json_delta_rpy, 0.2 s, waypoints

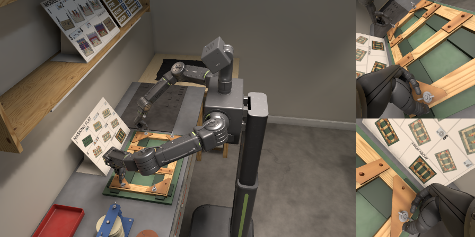R 565 -225 75, -34 -2 -94, 94 5 -34, 13, tips 12 5 104, 16 32 94, 4 29 64, -8 28 56, -16 29 50. L 555 192 76, -5 34 -94, -12 93 34, 14, tips 12 -4 105, 16 -32 94, 4 -29 64, -7 -28 57, -17 -29 51. Base. Camera 33 1146 1243, 17 -78 -60, -98 -18 -3

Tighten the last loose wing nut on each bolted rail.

{"right": {"position": {"x": -15.0, "y": 4.2, "z": 10.1}, "rotation": {"roll": 0.1, "pitch": 0.1, "yaw": 8.9}, "grip": 0.17, "thumb": {"thumb_x": 0.5, "thumb_y": -0.5, "thumb_z": -0.8}, "index": {"index_x": 0.0, "index_y": 0.1, "index_z": 0.1}, "middle": {"middle_x": 0.0, "middle_y": -1.0, "middle_z": 0.6}, "ring": {"ring_x": -0.2, "ring_y": -0.3, "ring_z": -0.2}, "little": {"little_x": 0.6, "little_y": 0.1, "little_z": 0.1}}, "left": {"position": {"x": -11.0, "y": 0.4, "z": 7.9}, "grip": 0.18, "thumb": {"thumb_x": 0.0, "thumb_y": 0.1, "thumb_z": 0.0}, "index": {"index_x": 0.0, "index_y": 0.1, "index_z": 0.0}, "middle": {"middle_x": 0.0, "middle_y": 0.0, "middle_z": -0.1}, "ring": {"ring_x": -0.2, "ring_y": 0.6, "ring_z": 0.7}, "little": {"little_x": 0.4, "little_y": -0.1, "little_z": -0.1}}, "base": {"forward": 0.0, "left": -0.2, "turn_left": 0.0}}
